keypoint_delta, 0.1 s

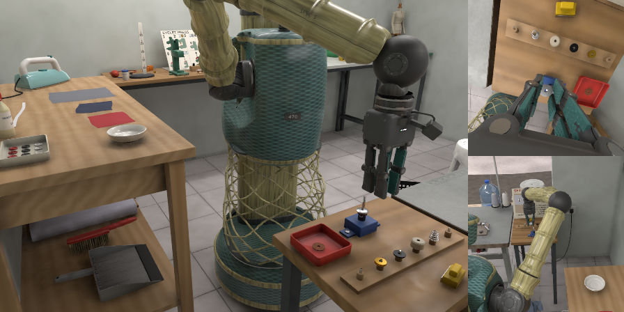R 283 311 612, 0 100 -1, -88 0 -48, 20. Base. Camera 420, 0 38 93, 100 1 0

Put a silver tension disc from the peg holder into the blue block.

R477506505491501497508500506 B500500500
